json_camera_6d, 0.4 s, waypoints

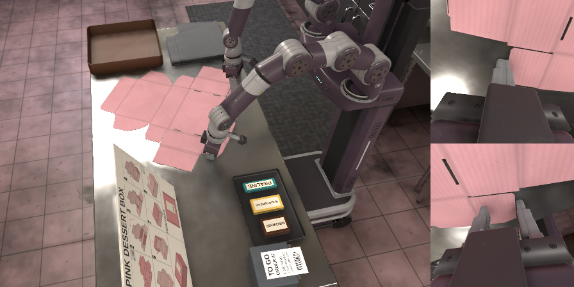R 89 -233 1613, 13 75 65, 29 -66 70, 48. L -16 43 1377, -16 55 82, 30 -77 57, 0. Base. Camera 1086, 1 -65 -76
{"right": {"position": [0.089, -0.233, 1.613], "rotation": [-0.948, -0.100, 0.302, 0.291, -0.656, 0.696], "gripper": 0.048}, "left": {"position": [-0.016, 0.043, 1.377], "rotation": [-0.940, -0.338, 0.043, 0.301, -0.766, 0.567], "gripper": 0.000}, "base": [0.000, 0.000, 0.000]}

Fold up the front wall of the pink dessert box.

{"right": {"position": [0.088, -0.254, 1.631], "rotation": [-0.982, 0.034, 0.187, 0.113, -0.686, 0.719], "gripper": 0.042}, "left": {"position": [0.051, 0.033, 1.388], "rotation": [-0.989, -0.149, -0.011, 0.113, -0.797, 0.593], "gripper": 0.000}, "base": [0.000, 0.000, 0.000]}
